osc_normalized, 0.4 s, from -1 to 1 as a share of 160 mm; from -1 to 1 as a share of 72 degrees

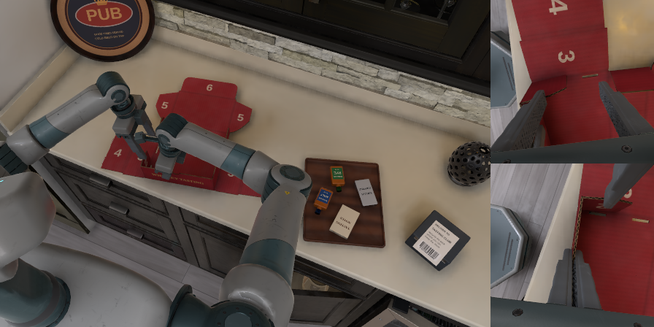R 553 133 55, -1 24 -97, 100 6 0, 2. L 625 224 84, 1 -14 -99, 100 6 0, 79. Base. Camera 14 -276 1151, 50 14 -85, 26 -96 -1

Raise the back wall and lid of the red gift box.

[-0.001, -0.003, 0.018, 0.000, -0.003, 0.002, 0.59, 0.002, 0.002, -0.002, 0.000, 0.000, 0.000, -0.25, 0.000, 0.000, 0.000]
